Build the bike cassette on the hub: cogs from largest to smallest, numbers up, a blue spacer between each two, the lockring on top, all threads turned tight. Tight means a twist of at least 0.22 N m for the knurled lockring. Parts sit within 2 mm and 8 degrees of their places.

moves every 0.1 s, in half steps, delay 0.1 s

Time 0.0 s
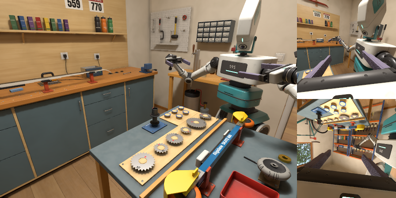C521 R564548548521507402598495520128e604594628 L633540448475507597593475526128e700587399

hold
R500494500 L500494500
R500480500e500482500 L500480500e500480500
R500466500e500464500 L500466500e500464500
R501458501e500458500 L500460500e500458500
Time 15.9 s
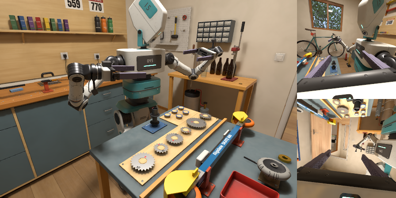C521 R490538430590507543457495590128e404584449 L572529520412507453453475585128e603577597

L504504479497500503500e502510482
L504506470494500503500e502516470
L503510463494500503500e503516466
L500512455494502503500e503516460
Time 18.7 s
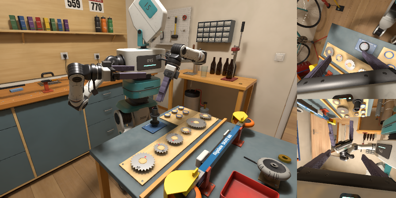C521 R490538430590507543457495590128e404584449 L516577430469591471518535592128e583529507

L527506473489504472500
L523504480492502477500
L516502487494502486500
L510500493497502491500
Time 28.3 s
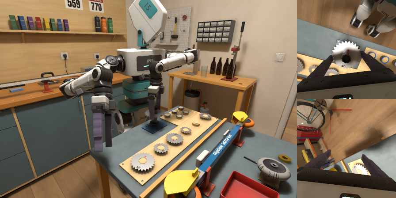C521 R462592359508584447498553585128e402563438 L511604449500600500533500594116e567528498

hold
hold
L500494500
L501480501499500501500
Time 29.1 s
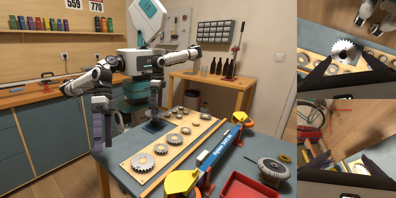C521 R462593359508584447498553585128e402563438 L514597453497599487531514594125e574524503

L546482558453492510500
L548498565462492507500
L549524572493492501500
L550552571527492496500
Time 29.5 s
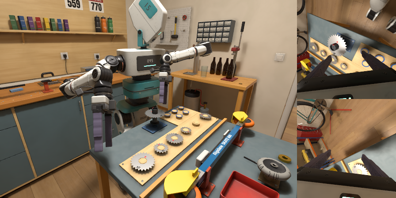C521 R462592359508584447498553585128e402563438 L524594466494590457524543587125e596519521

L541576553552490493500
L527588536564492493500
L513580521550494496500
L503566511525496497500
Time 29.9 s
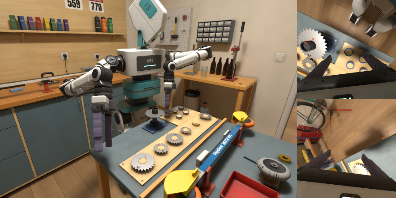C521 R462592359508584447498553585128e402563438 L532610476499600492519508598125e597525520

L501546504510498499500
L500526500
L499512499
hold
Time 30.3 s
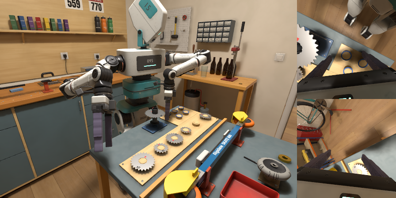C521 R462592359508584447498553585128e402563438 L532619477500600500517500598125e594532515

hold
L500498500500500500460
L500498500500500500460
L500500500500500500460
L500500500500500500460
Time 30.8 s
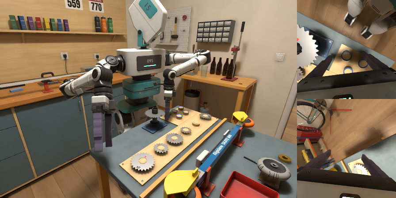C521 R462592359508584447498553585128e402563438 L532619477500600500517500598124e594532515

L500500500500500500460
L500500500500500500460
L500500500500500500460
L500500500500500500460
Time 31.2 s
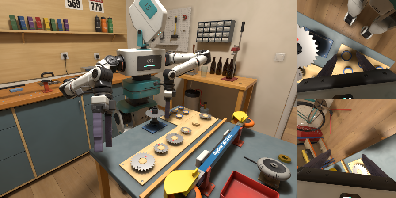C521 R462592359508584447498553585128e402563438 L532619477500600500517500598068e594532515

L500500500500500500460
L500500500500500500460
L500500500500500500460
L500500500500500500460
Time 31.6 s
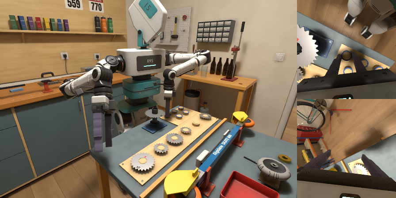C521 R462592359508584447498553585128e402563438 L532619477500600500517500598043e594532515

L500500500500500500490
L500492500500500500490
L501480499499500499490
L494458491487500501500e508468514
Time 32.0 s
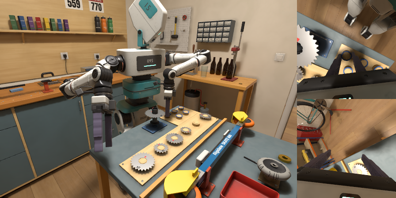C521 R462592359508584447498553585128e402563438 L532618477500600500517500598042e594531515

L485436482469500503500
L476428470452500505500
L468432459442500510500
L456434445449502511500
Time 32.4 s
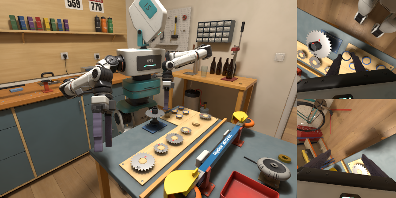C521 R462592359508584447498553585128e402563438 L528605472497596473517527595042e596523520

L444432432465502513500
L438442426480502511500
L441456429491502508500
L454472445e461490466
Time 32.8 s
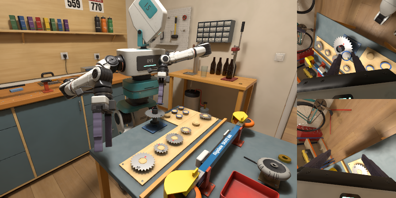C521 R462592359507584447498553585128e402563438 L517591457489587451515550586042e594520518

L469488463e470492476
L483496480
hold
L501500499499500501500
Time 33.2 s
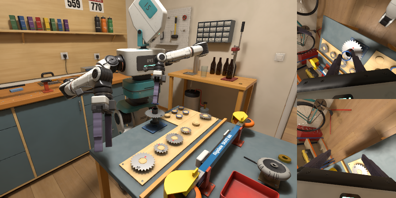C521 R462592359507584447498553585128e402562438 L510589450488586451514550585042e587519512

hold
hold
L500506500506500497500
L500512500517500494500
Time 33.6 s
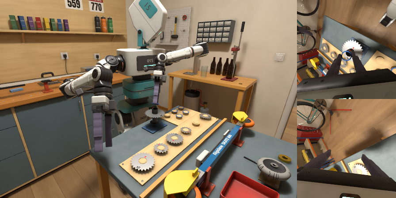C521 R462592359508584447498553585128e402562439 L511589450488586451514550585042e587519513

L501518499530500493500
L500524500537500492500
L497522500535500493500
L499518501528500495500
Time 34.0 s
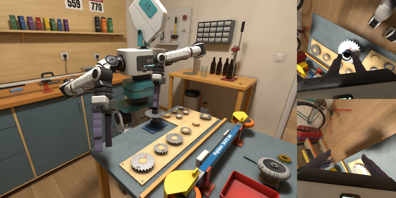C521 R462592359507584447498553585128e402562438 L511593450493596472517529594042e581520508

L500512500518500496500
L500510500
L499506499501500499500
L500502497503500500500
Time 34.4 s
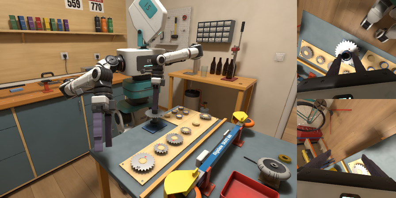C521 R462592359508584447498553585128e402562438 L511596450495598483517517597042e576522504

L500500497507500499500
L499500496510500496500
L499502496513500496500
L500502497513500496500
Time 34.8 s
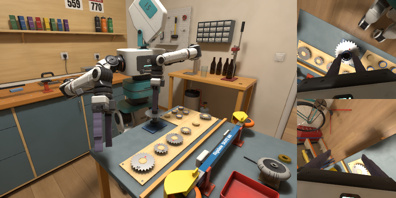C521 R462592359508584447498553585128e402562438 L510596449497599489517511598042e573523502

L501500499511500497500
L501500499507500499500
L500502500507500499500
L501502501
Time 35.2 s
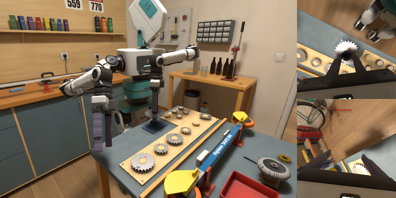C521 R462592359508584447498553585128e402562438 L510596449498600498518502598042e569524500

L501504501501500499500
hold
L501504501501500499500
hold
